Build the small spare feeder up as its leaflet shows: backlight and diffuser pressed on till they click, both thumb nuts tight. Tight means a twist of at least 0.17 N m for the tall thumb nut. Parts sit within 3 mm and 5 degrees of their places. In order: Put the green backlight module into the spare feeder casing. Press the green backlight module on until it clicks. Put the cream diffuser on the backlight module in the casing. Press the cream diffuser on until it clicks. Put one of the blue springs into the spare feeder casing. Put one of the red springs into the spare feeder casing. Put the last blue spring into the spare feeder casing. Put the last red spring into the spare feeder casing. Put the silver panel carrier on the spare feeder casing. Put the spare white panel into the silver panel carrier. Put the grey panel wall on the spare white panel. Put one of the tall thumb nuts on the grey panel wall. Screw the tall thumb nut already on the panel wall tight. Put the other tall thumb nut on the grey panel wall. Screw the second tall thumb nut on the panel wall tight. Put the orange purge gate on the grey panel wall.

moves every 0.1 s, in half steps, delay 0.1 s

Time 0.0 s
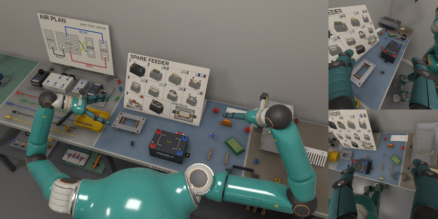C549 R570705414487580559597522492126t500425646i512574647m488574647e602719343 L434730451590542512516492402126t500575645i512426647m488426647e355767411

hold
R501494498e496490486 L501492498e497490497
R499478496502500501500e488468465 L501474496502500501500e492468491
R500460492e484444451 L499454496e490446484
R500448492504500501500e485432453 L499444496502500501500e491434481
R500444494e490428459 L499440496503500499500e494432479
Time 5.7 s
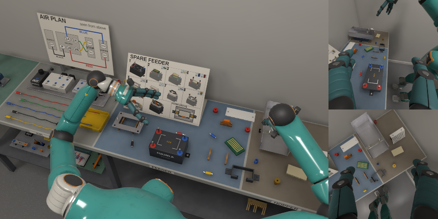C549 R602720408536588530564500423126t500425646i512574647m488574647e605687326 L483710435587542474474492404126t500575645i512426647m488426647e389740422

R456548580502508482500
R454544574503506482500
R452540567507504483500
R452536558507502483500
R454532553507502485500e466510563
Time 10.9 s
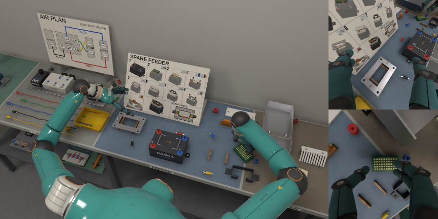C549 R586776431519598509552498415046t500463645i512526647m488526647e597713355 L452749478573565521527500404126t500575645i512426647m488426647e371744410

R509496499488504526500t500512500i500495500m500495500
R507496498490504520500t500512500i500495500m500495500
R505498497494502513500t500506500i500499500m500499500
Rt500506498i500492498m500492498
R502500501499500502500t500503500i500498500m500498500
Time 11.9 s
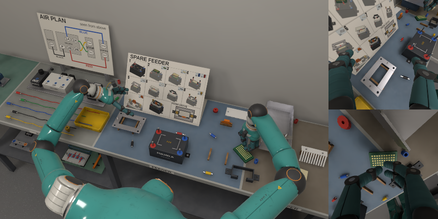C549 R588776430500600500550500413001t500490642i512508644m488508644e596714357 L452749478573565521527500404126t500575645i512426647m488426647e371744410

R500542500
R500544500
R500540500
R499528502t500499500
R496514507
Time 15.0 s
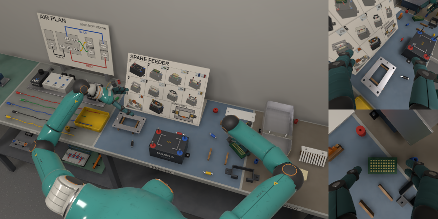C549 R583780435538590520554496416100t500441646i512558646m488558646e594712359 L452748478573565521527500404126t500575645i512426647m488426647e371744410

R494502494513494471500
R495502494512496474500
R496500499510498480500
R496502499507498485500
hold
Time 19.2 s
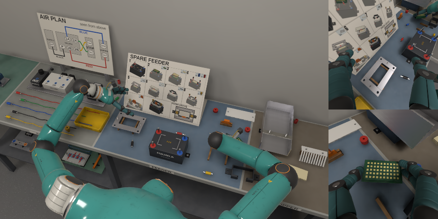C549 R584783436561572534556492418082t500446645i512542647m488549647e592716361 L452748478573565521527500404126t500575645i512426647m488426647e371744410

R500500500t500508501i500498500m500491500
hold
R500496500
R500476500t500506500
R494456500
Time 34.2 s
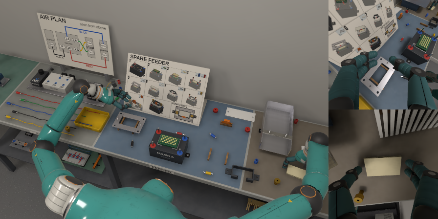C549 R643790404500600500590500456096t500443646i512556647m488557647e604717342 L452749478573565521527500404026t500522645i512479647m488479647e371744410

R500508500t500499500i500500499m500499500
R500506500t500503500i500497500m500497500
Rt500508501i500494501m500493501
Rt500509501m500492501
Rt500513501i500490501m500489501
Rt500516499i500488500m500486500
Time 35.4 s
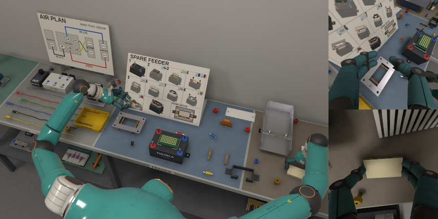C549 R643791404501600500590499456080t500452645i512548647m488549647e604717342 L452749478573565521527500404026t500522645i512479647m488479647e371744410

R498502499
R497498501
R497492501
R500482500
R501474498
R500468500e503476499
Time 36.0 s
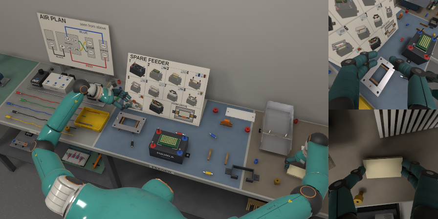C549 R643789404501600500590500456080t500451645i512548647m488548647e604716341 L452749478573565521527500404026t500522645i512479647m488479647e371744410

R500472500
hold
R500496500
hold
hold
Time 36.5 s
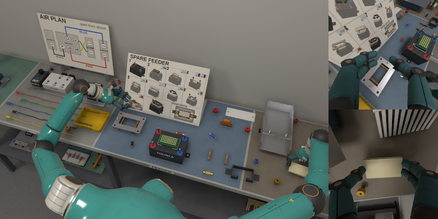C549 R643784404500600500590500456080t500451645i512548647m488548647e605712341 L452748478573565521527500404026t500522645i512479647m488479647e371744410

R477496501
R453490502
R430482501500498500500
R415480503
R403476503499498502500
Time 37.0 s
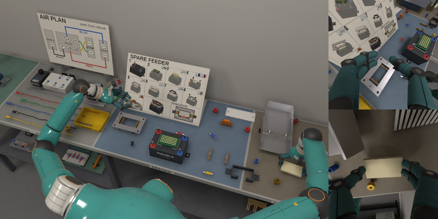C549 R629780404501600500590499457080t500451645i512548647m488548647e607708334 L452748478573565521527500404026t500522645i512479647m488479647e371744410

R400474504
R396474503499498502500
R396474503
R396474505500498500500
R396474505500496500500
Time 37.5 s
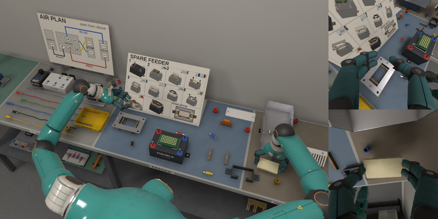C549 R601773405501600500591499458080t500451645i512548647m488548647e607703332 L452749478573565521527500404026t500522645i512479647m488479647e371744410

R396474505e491484522
R398474506499498502500e489484530
R396474509497498501500e484488539
R397476514497498501500e481492547
R399472521499498502500e475490553
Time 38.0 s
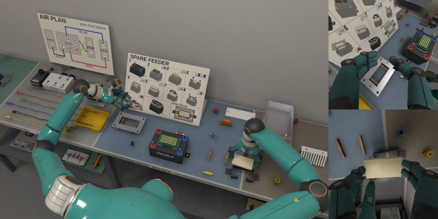C549 R576767407501600500592499460080t500451645i512548647m488548647e605700338 L452748478573565521527500404026t500522645i512479647m488479647e371744410

R400476523499498502500
R400470531502496501500
R401474536
R405474541500498500500
R407474542
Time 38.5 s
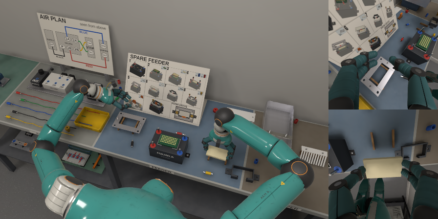C549 R549760415501600500593500462080t500451645i512548647m488548647e596697355 L452749478573565521527500404026t500522645i512479647m488479647e371744410

R407472544500498500500
R407472544500496500500
R405474543e424482562
R404474545
R407478544502498501500
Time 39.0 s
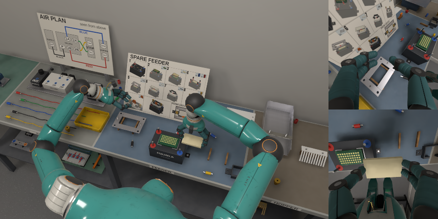C549 R521752428501600500593499464080t500451645i512548647m488548647e573694376 L452749478573565521527500404026t500522645i512479647m488479647e371744410

R407486544
R413510542502498501500
R426534535500498500500
R456554520
R485562508
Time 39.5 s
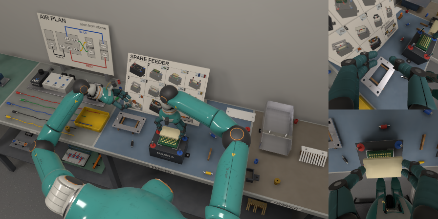C549 R501755438501600499594499466080t500451645i512548647m488548647e555695385 L452749478573565521527500404026t500522645i512479647m488479647e371744410

R500552500
R503536499
R500520500
hold
hold
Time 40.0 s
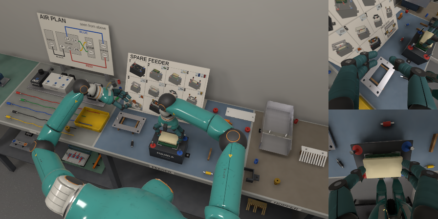C549 R500765438501600500594499466080t500451645i512548647m488548647e553702387 L452749478573565521527500404026t500522645i512479647m488479647e371744410

hold
R500506500502498501500
R500514500
R500514500502500501500
R500510500
R500510500
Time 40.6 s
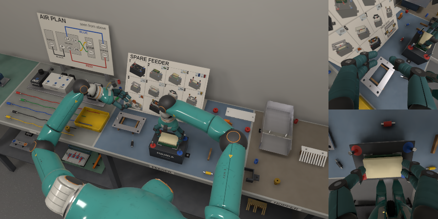C549 R500767438500600501594500467080t500451645i512548647m488548647e554703387 L452749478573565521527500404026t500522645i512479647m488479647e371744410

R500512500
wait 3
R500502500t500513500i500489500m500491500
Rt500504500i500496500m500497500
Rt500499500i500501500m500501500
Rt500498500i500502500m500502500
Rt500497500i500503500m500503500
Rt500496500i500504500m500504500
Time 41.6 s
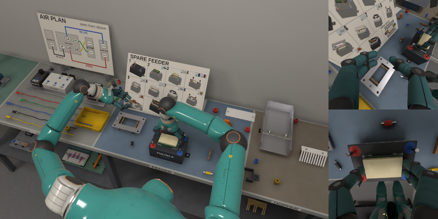C549 R500769438500600501594500466084t500449645i512550647m488550646e554704387 L452749478573565521527500404026t500522645i512479647m488479647e371744410

Rt500494500i500506500m500505500
Ri500504500
Rt500498500
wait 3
R500498500
R503484499
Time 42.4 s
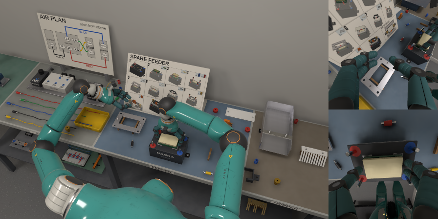C549 R500769438500600501594500466094t500444646i512555647m488555646e554704387 L452749478573565521527500404026t500522645i512479647m488479647e371744410

R508474496
R526478491
R543488484
R550496480
R550500482
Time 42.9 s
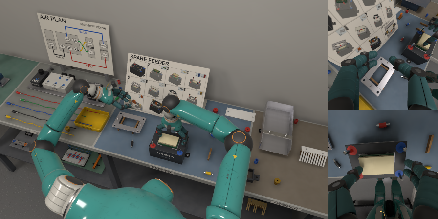C549 R505765436500600502594500466094t500444646i512555647m488555646e559701385 L452749478573565521527500404026t500522645i512479647m488479647e371744410

R538512487
R521524492
R509528497
R504526499
R502526501
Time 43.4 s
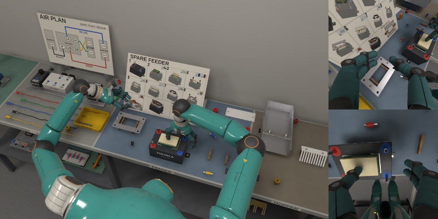C549 R513767433499600502594502467096t500442645i512555647m488555646e568703381 L452748477573565521527500404026t500522645i512479647m488479647e371744410

hold
hold
R500518500
R497500501t500502502
R492482504
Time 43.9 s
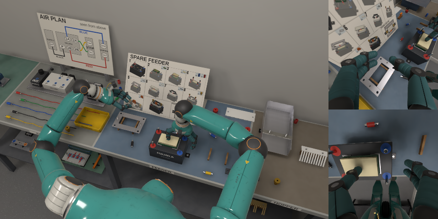C549 R514768433497600503594504467096t500442645i512555647m488555646e569703381 L452749477573565521527500404026t500522645i512479647m488479647e371744410

R471478512
R448486517t500501500
R442500519t500500499
R445508521t500499499
R467522513
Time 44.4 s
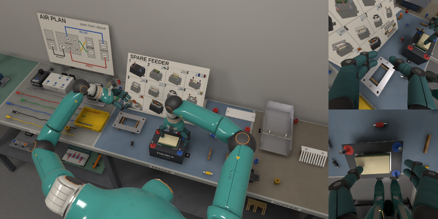C549 R505765436500600501594500467093t500444646i512555647m488555646e559702385 L452748478573565521527500404026t500522645i512479647m488479647e371744410

R486530504
R498522499
R500508500
hold
hold
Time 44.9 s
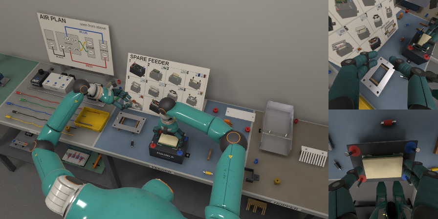C549 R500770438500600501594500466094t500443645i512555647m488555646e554704387 L452748478573565521527500404026t500522645i512479647m488479647e371744410

Rt500505500i500496500m500495500
Rt500512500i500489500m500489500
Rt500504500i500498500m500497500
Ri500498500m500498500
Ri500498500m500497500
Rt500504500i500494500m500493500
Rt500509500i500491500m500490500
Rt500509500i500491500
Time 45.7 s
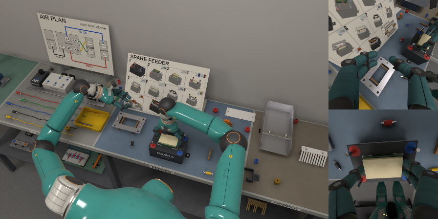C549 R500770438500600501594500466082t500449645i512549647m488549646e554705387 L452749478573565521527500404026t500522645i512479647m488479647e371744410

Rt500511500i500489500m500489500
R500498500
R500496500m500489500
R497494501
R497492501
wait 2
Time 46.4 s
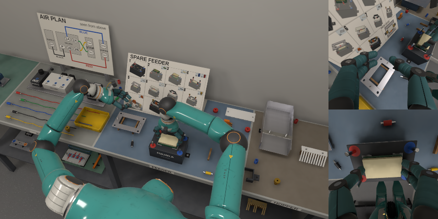C549 R500769438500600501594500466080t500450646i512547647m488547647e554704387 L452748478573565521527500404026t500522645i512479647m488479647e371744410

R498496499t500508500i500493500m500492500
R498498499t500503500i500497500m500497500
Rt500499500i500501500m500501500
Rt500498500i500502500m500502500
R500496500t500496500i500503500m500503500
R500496500t500495500i500504500m500504500
R500492500t500492500i500509500m500509500
R500486500i500507500m500507500
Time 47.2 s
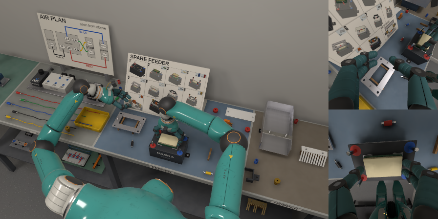C549 R500768438500600501594500466088t500446646i512551647m488551647e554704387 L452749478573565521527500404026t500522645i512479647m488479647e371744410

R502478501
R502472501t500499500
R500464500
R500460500
R500474500
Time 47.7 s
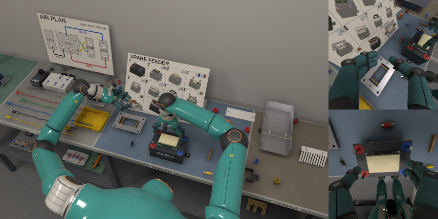C549 R500762438500600501594500466100t500440646i512558647m488558647e554700387 L452749478573565521527500404026t500522645i512479647m488479647e371744410

R500492500
hold
hold
R511486497t500505500i500497500m500497500
R526478496t500513500i500489500m500489500
